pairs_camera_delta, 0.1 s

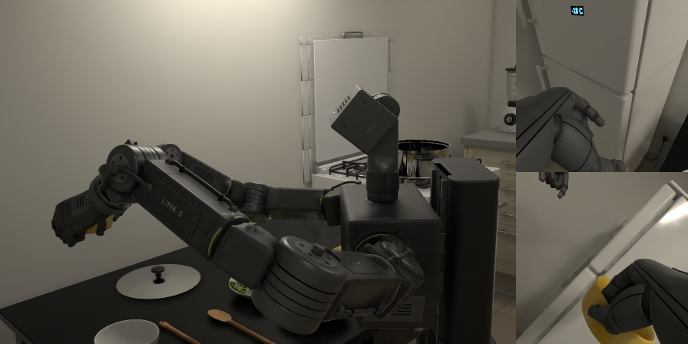R -325 100 1258, -29 94 -19, -56 -33 -76, 0, tips 17 39 102, 15 52 104, 4 39 105, -10 40 101, -23 49 91. L -295 101 936, -14 61 78, 97 -9 24, 30, tips 12 -10 105, 12 -68 105, 5 -36 63, -8 -34 55, -18 -33 49. Base. Camera 728, -4 -97 -23

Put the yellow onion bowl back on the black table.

R: position x=-14 y=+31 z=+33 rotation rx=+0.5 ry=+6.6 rz=+0.3 thumb thumb_x=-8 thumb_y=+28 thumb_z=-19 index index_x=+2 index_y=-18 index_z=-8 middle middle_x=+1 middle_y=-14 middle_z=-9 little little_x=+0 little_y=+0 little_z=+0 | L: position x=+0 y=+0 z=+0 grip=+1 thumb thumb_x=+0 thumb_y=+0 thumb_z=+0 index index_x=+0 index_y=+0 index_z=+0 middle middle_x=+0 middle_y=+0 middle_z=-1 ring ring_x=+0 ring_y=+0 ring_z=+0 little little_x=+0 little_y=+0 little_z=+0 | base forward=+0 left=+0 turn_left=+0.0
